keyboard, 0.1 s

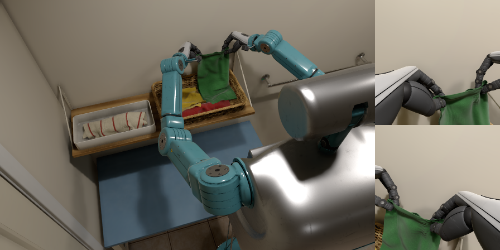R 137 766 987, -55 83 11, -26 -30 92, 0, tips 15 44 122, 22 53 125, 6 53 125. L 23 765 957, 59 71 39, 25 30 -92, 0, tips 16 -43 123, 21 -54 125, 3 -48 122. Base. Camera 1386, -3 79 61, 100 3 0

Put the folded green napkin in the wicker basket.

R> a1 f6 w3 i1 L> a1 f6 w4 i1
